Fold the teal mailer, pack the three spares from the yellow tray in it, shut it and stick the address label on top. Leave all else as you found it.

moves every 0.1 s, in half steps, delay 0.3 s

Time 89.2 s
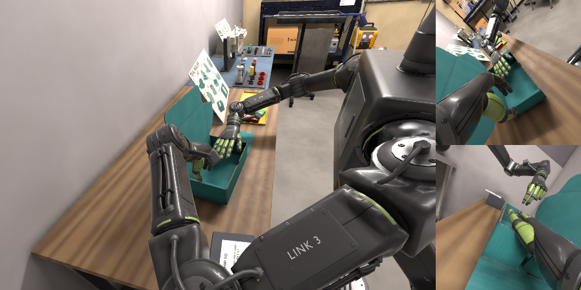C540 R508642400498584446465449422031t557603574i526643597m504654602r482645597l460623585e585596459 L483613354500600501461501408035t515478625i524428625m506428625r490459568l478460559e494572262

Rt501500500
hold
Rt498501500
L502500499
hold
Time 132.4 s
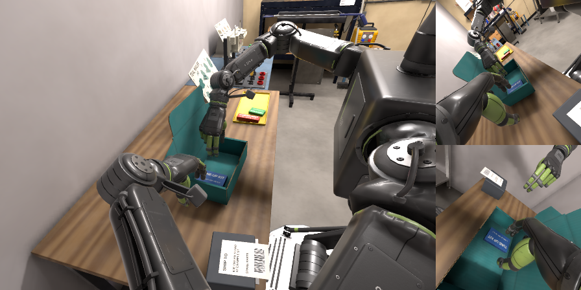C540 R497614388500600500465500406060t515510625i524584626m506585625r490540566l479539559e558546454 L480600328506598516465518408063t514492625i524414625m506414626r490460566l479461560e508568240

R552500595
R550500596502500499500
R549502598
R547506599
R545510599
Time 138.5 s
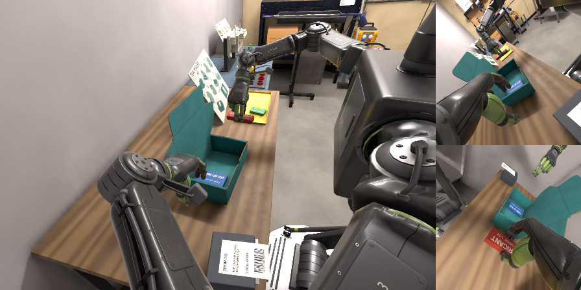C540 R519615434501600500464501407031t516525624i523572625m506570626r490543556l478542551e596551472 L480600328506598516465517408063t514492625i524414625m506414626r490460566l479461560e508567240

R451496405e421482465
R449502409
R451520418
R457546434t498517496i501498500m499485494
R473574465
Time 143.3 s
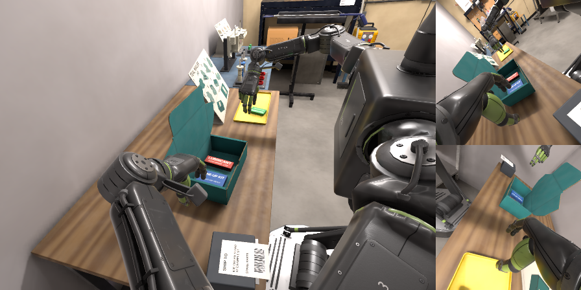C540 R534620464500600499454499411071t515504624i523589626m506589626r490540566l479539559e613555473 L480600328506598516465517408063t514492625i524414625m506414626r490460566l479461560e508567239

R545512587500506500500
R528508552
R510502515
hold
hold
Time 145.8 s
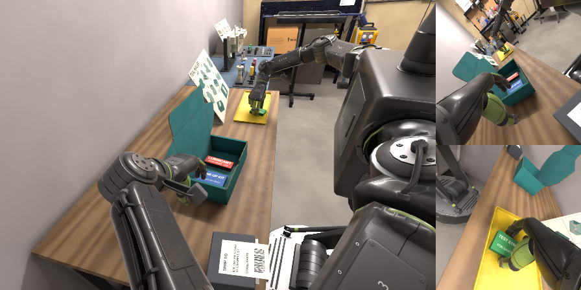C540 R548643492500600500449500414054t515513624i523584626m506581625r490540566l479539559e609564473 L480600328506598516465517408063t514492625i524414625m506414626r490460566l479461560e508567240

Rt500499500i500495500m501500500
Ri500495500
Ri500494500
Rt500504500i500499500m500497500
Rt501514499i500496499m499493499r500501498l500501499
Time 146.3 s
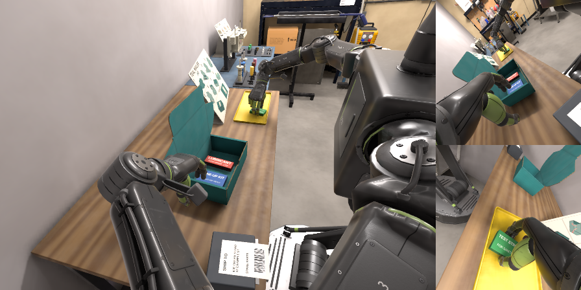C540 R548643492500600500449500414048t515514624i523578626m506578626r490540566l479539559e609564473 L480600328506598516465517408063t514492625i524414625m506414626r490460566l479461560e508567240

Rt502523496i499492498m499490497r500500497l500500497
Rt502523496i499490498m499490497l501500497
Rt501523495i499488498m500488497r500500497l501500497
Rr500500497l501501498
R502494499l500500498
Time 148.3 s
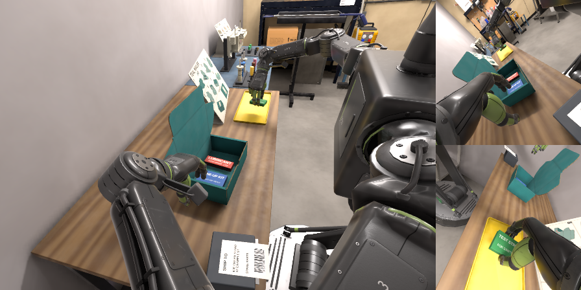C540 R546627489500600500450500413044t515517624i524576625m506576625r490543556l478542551e614558473 L480600328506598516465517408063t514492625i524414625m506414626r490460566l479461560e508567240

R452474404500494500500e479486500
R454476405500494500500e469484500
R455476404498494501500e463486500
R455476404498494501500
R455476404500492503500
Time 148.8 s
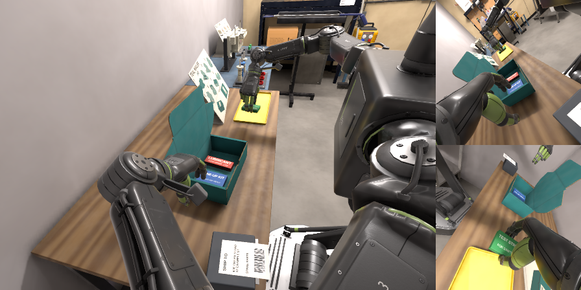C540 R533620463501600501456501410044t515517624i524576625m506576625r490543556l478542551e612555473 L480600328506598516465517408063t514492625i524414625m506414626r490460566l479461560e508567240

R455478404498492501500
R455482404500494500500
R454486403500494500500
R455488401498496501500e429480481
R455492401498498501500
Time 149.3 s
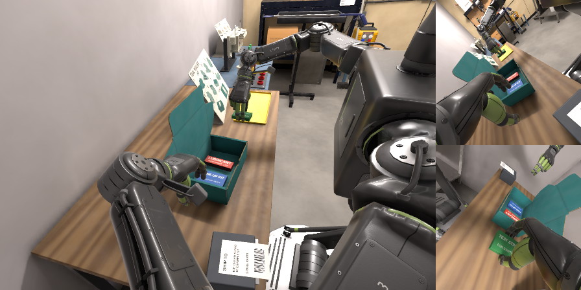C540 R520615436501600500462500407044t515517624i524576625m506576625r490543556l478542551e600552473 L480600328506598516465517408063t514492625i524414625m506414626r490460566l479461560e508567240

R457494403
R455494401
R454496403500500503500
R454498403
R454498405
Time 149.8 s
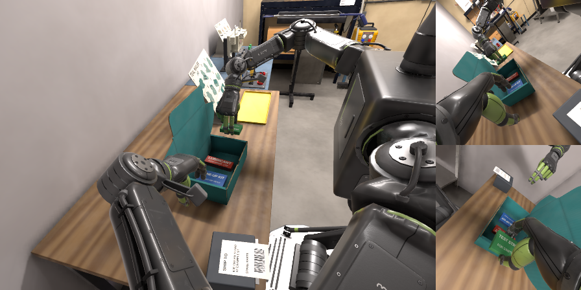C540 R508613409501600500465501406044t515517624i524576625m506576625r490543556l478542551e579547467 L480600328506598516465518408063t514492625i524414625m506414626r490460566l479461560e508567240

R455502407
R455506407
R461530426
R472566455
R487586485
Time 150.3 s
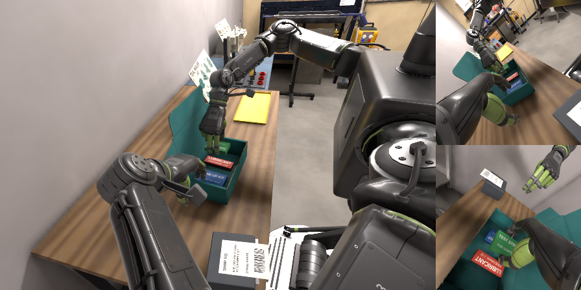C540 R494614382501600500465500406044t515517624i524576625m506576625r490543556l478542551e558545453 L480600328506598516465518408063t514492625i524414625m506414626r490460566l479461560e508567239

R496584498
R503568503
R504548502
R503526500t501511498i499494499m500494498
R501510502t500501500i500499500m500499500
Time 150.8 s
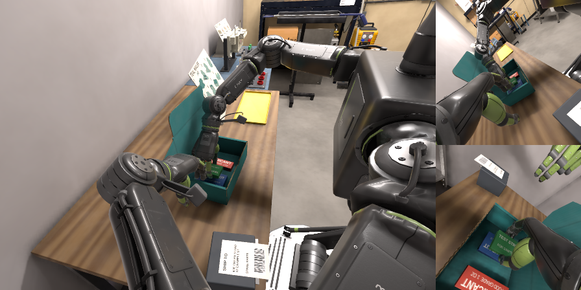C540 R488632373501600500464500407044t515517624i524576625m506576625r490543556l478542551e547555443 L480600328506598516465518408063t514492625i524414625m506414626r490460566l479461560e508567240

R503500503t500498500i500502500m500502500
Rt500497500i500505500m500505500
Rt500493500i500509500m500509500r500499502l500499501
Rt500493500r500496503l501497503
Rt500496500i500504500m500504500r500499505l500498504
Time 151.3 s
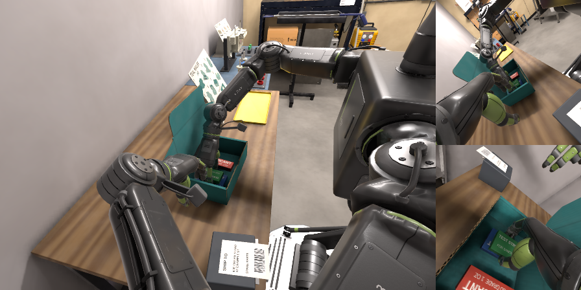C540 R488638373500600500464500407048t515514624i524577625m507578626r490543556l478542551e546559442 L480600328506598516465518408063t514492625i524414625m506414626r490460566l479461560e508567239

Rr500499504l501498506
Rr500500507
Rl501500504
hold
Rl500500502
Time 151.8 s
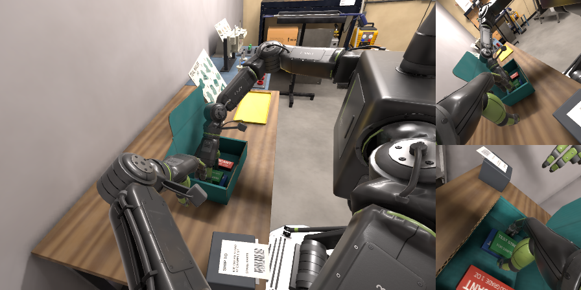C540 R488638373500600500464500407061t515508624i524585625m507585625r490541561l478539556e546559442 L480600328506598516465518408063t514492625i524414625m506414626r490460566l479461560e508567239

Rr500500501
hold
hold
R503498503
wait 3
R503474500
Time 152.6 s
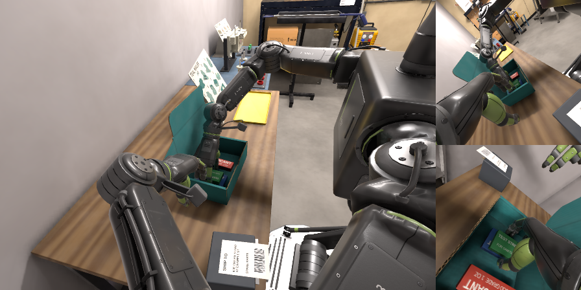C540 R488638374500600500464500407061t515509624i524585625m507585625r490540566l478539560e546559442 L480600328506598516465518408063t514492625i524414625m506414626r490460566l479461560e508567239

R501446502
R503418503
R508404506
R518404524
R533414542
R550434562
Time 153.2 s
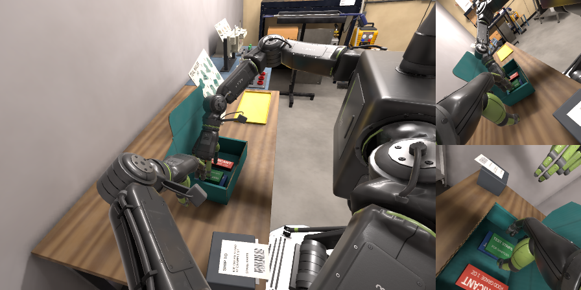C540 R488627374500600500464500407061t515509624i524585625m507585625r490540566l478539560e547553444 L480600328507598516465518408063t514492625i524414625m506414626r490460566l479461560e508567239

R559454576
R563460580
R559466573
R537478547
hold
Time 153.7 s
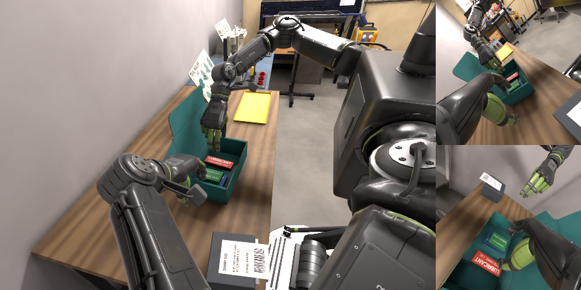C540 R498607387500600500464500407061t515509624i524585625m507585625r490540566l478539560e562541456 L480600328507598516465518408063t514492625i524414625m506414626r490460566l479461560e508567239

hold
R502500499
hold
Lt501502500i499497501m500505498
R503498500 Lt500508500i496490501m499519490
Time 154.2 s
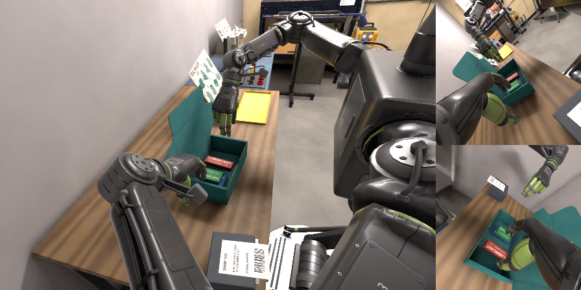C540 R506603397500600500465500406061t515509624i524585625m507585625r490540566l478539560e573540462 L480600328506598516465518408063t514492625i524414625m506414626r490460566l479461560e508567239

Lt500515500i494486500m499538470
Lt500517498i494485498m500536455
Lt501512498i495490498m501522461
hold
Li498498499m501501492
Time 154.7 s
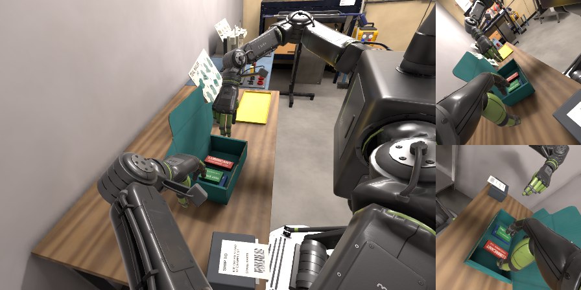C540 R506603397500600500465500406061t515509624i524585625m507585625r490540566l478539560e573540462 L480600328506598516465518408065t515500625i521405626m505435615r490460566l479461560e508567239

Lm500500497
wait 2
Rt500497501i499504501m499492498
Rt500490501i496511501m498477487
Rt500484500i494517499m499462465
Rt500483498i494516497m500467458
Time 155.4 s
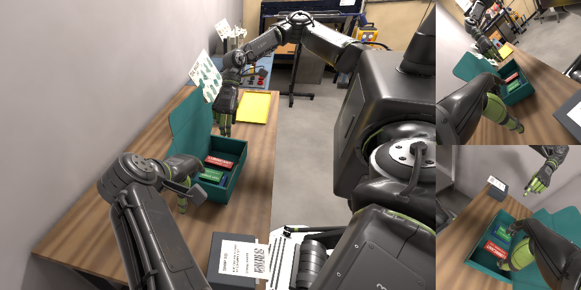C540 R506603397500600500465500406061t515509624i524585625m507585625r490540566l478539560e573540462 L480600328506598516465518408070t515512623i515397624m506456574r490460566l479461560e508567239

Ri495510497m501482467
hold
Rm501498493
Rm501500495
hold
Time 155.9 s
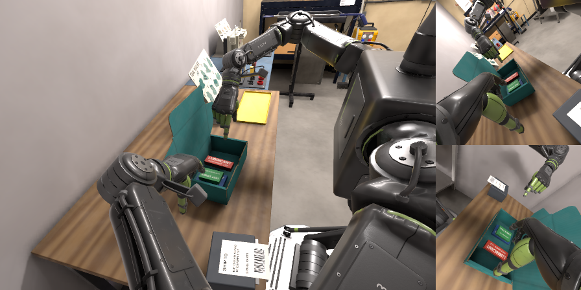C540 R506603397500600500465500406069t515490624i517604624m505544583r490540566l478539560e573540462 L480600328506598516465518408070t515512623i515397624m506456574r490460566l479461560e508567239

Rt500502501i500498501 Lt500498501i500501501
R510486521498496504500t500516501i500482502 L504484507501504507500t500484501i500512501
R520470548498488510500t500511501 L503466516502512514500t500489501
R529458568498484513500t500512501 L504452523500520518500t500488500i500513500
R528456573497484515500i500490499 L505450525501520520500t500495499i500511500
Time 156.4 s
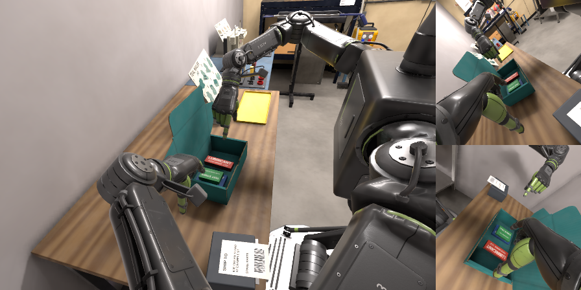C540 R506603397500600500465500406071t515488623i515606624m507543575r490540566l478539560e573540462 L480600328506598516465518408070t515512623i515397624m506456574r490460566l479461560e508567239

R527458572497486515500t500504498i500489500 L504450523501520520500t500496498i500512500
R527458569498484513500t500507499i500488500 L503450521501520520500t500490500i500512500
R527456569498484513500t500509499i500489500 L503464516502514514500t500488500i500512500
R527456569499484514500t500511500i500495500 L502484506t500488500i500505500
R521468550501488510500t500511500i500496500 L502496499500502500500t500490500i500505500
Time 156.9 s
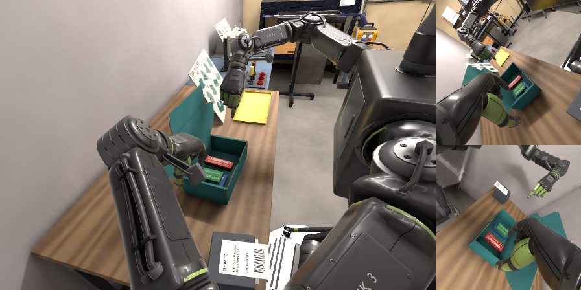C540 R512593414488599497477494403044t515504625i515582625m507543575r490540566l478539560e589543469 L480589333493598518448512415045t515497624i515417626m506456574r490460566l479461560e503565245

R510486521500496503500t500510500 Lt500502500
Rt500503500i500493499m500500499r500500499l501500499 Lt500492499i501514498m500500499r500500498l500500499
Rt500503500i499500500r500500499l501500500 Lt500496500i500501500m500500501r500500499l500501500
Rt500504499i500495499 Lt500495500r500501500
Rt501512498i501490498m500500497r500500498l500501498 Lt500499500m500500501r500500501
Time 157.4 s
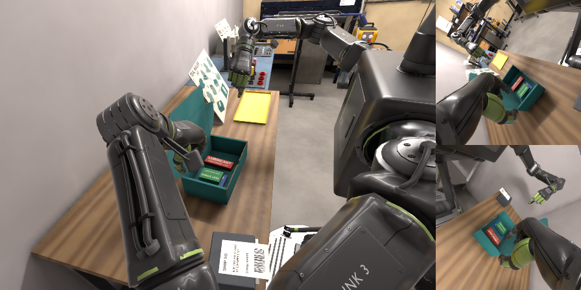C540 R517584428478597494489491401024t515518624i515572625m507543575r490540566l478539560e599545472 L480584335488597519442509419025t515482625i515428626m506457574r490460566l479461560e501564247

Rt500501500i500502500m499500500r500500501l500500501
R503498497r500500501l500500501 L504498502i499499500
hold
Rm500500501
hold
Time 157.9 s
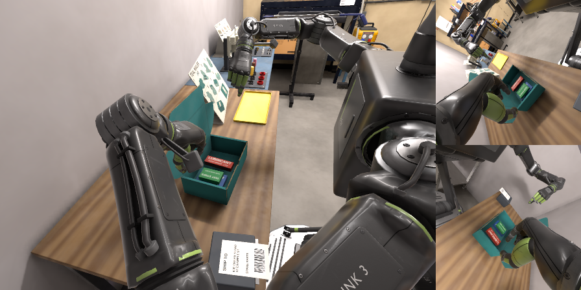C540 R517584428479598494489491401011t515527623i516563624m507543572r490540565l479540558e599545472 L480584335488597519442509419020t515478624i516429626m506457575r490460566l479461560e501564247

R502498499
B499499501
B492493505
B481484512
R510496502 B473479517
L517490504 B475480516
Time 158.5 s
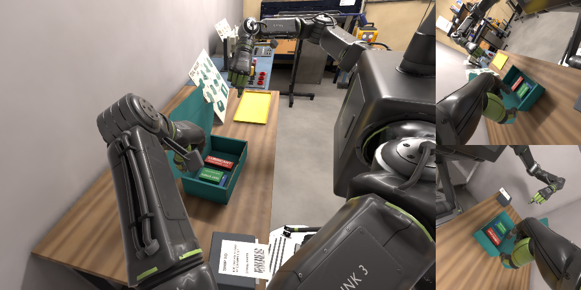C540 R517584428479598494489492401020t515522624i515571625m506543574r490540566l479539560e599545472 L480584336488597519442509419020t515478624i515429626m506457575r490460566l479461560e501564247

B484487509
hold
hold
hold
hold
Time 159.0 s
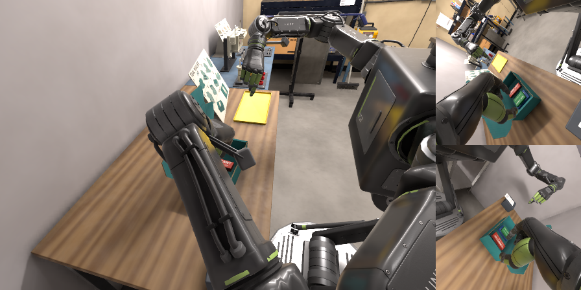C540 R529583428478597493494491401020t515522624i515571625m506543574r490540566l479539560e606545476 L496583334486597518446508416020t515478624i515429626m506457575r490460566l479461560e519564247

hold
hold
hold
hold
hold
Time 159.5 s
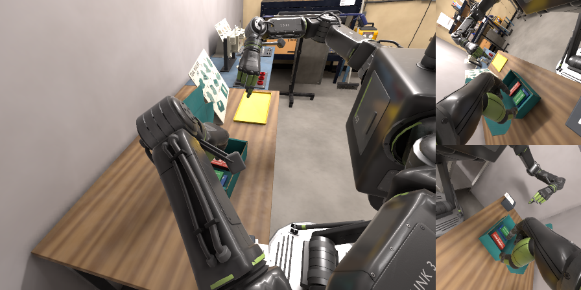C540 R526584428479598493494492401020t515522624i515571625m506543574r490540566l479539560e606545476 L493585334488598518446509416020t515478624i515429626m506457575r490460566l479461560e519564247

R496498498500498500500 L497498500500502500500
R474494504498488507500 L477494507504512505500
R448490510498476513500 L455490515508522506500
R434490512499470514500 L442492518508528506500
R431492511497470515500 L437492519509530508500
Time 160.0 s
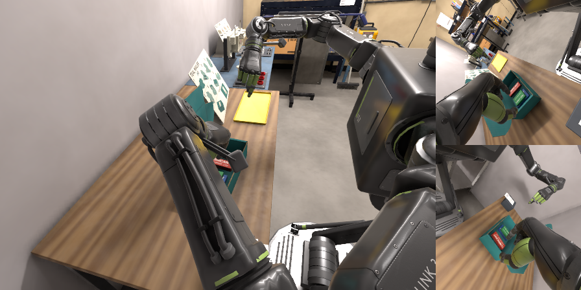C540 R526584428479598493494491401020t515522624i515571625m506543574r490540566l479539560e605545475 L493584334488598518446509417020t515478624i515429626m506457575r490460566l479461560e518564247

R434492512497470515500 L442492518508528509500
R437494509497470515500 L443490517508528509500
R439506505499470514500 L442490518508528509500
R444516503499474514500 L442496521508528509500
R466510500499484508500 L446506523508528509500
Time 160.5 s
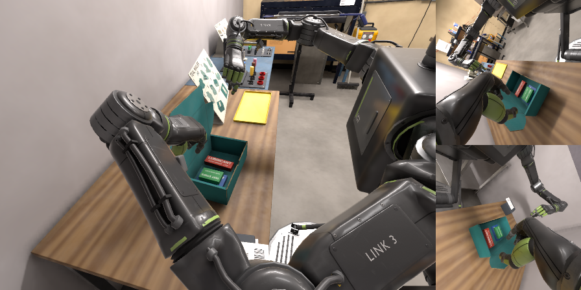C540 R508582431470594483522490403020t515522624i515571625m506543574r490540566l479539560e587546470 L477583339487595530426511434020t515478624i515429626m506457575r490460566l479461560e510565262

R492502499 L457516523508526509500
R504498499501500502500 L479510515505516506500
L495500504
hold
hold
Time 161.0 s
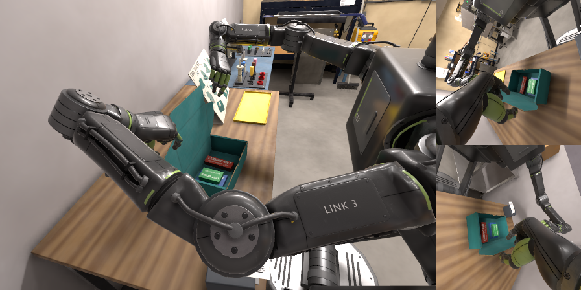C540 R496584431465590475541491409020t515522624i515571625m506543574r490540566l479539560e573548462 L462584346490591541410510457020t515478624i515429626m506457575r490460566l479461560e503562282

R487522498 L498524513e501504510
R475546495 L495546525e497510521
R475550492 L495548525
R481540493 L496538520
R488532492 L500532516
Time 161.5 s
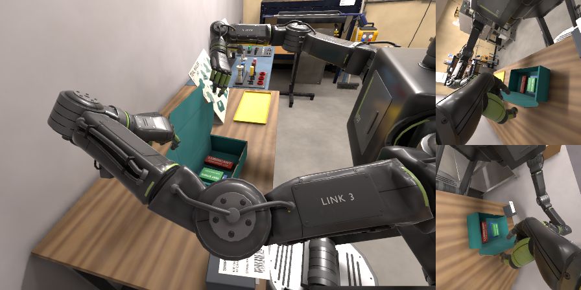C540 R495586431465590476540491409020t515522624i515571625m506543574r490540566l479539560e572549461 L461586347490590542409509458020t515478624i515429626m506457575r490460566l479461560e503562284

R494526492 L502524512
R499514496 L502512506
hold
hold
Rt500505500i500496500 Lt500496500i500506500
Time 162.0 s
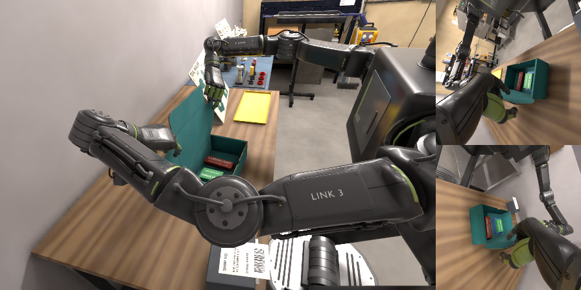C540 R489597430465590476540491409020t515522624i515571625m506543574r490540566l479539560e567555457 L459597353490590542410509458020t515478624i515429626m506457575r490460566l479461560e502566289

hold
Rt500505500i500496500 Li500506500
Rt500504500i500496500 Lt499496500i500506500
Rt500504500i500496500 Li500506500
Rt500504500i500496500 Lt500497500i501506500
Rt500504500i500496500 Lt500496500i501506500
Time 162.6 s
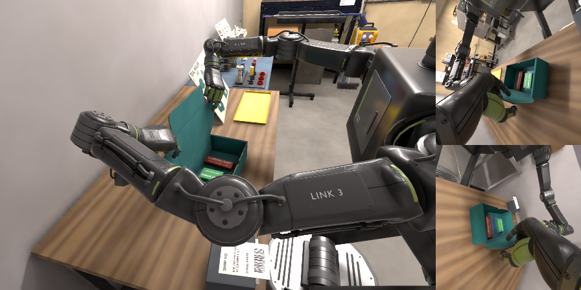C540 R489598429465590476540491409014t515526624i515568625m506543574r490540566l479539560e567555457 L459598353490590542410509458014t516475624i515434626m506457575r490460566l479461560e502566289

Rt500504500i500496500 Lt500496500i501506500
Rt500504500i500495500 Lt500496500i500506500
Rt500504500i500495500 Lt500496500i500503499
Rt500504500i500495500 Lt500496500i500500499
Rt500504500i501495500 Lt501500500i500503499
